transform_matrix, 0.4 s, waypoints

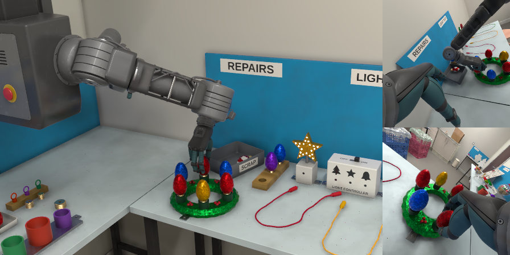R 434 -299 899, 1 0 -100, -100 -6 -1, 35, tips 15 21 124, 24 71 125, 6 72 125, -10 41 60. L 456 -61 1126, 0 -3 -100, -61 79 -2, 96, tips 15 12 123, 21 -106 124, 4 -106 125, -13 -107 122. Camera -809 -1073 1610, 78 51 -36, 53 -85 -6
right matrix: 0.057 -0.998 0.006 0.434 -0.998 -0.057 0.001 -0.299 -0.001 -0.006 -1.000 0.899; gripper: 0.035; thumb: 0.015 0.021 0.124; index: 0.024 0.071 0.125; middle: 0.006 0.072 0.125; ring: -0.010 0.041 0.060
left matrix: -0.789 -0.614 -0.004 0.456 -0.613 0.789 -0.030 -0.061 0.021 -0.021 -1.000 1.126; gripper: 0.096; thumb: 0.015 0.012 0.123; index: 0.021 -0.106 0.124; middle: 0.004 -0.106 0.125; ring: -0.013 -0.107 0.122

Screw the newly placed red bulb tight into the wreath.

right matrix: -0.672 -0.741 0.008 0.433 -0.741 0.672 0.007 -0.299 -0.010 -0.001 -1.000 0.900; gripper: 0.020; thumb: 0.019 0.059 0.110; index: 0.022 0.051 0.119; middle: 0.005 0.052 0.118; ring: -0.010 0.042 0.056
left matrix: -0.790 -0.614 -0.004 0.456 -0.613 0.789 -0.030 -0.061 0.021 -0.021 -1.000 1.126
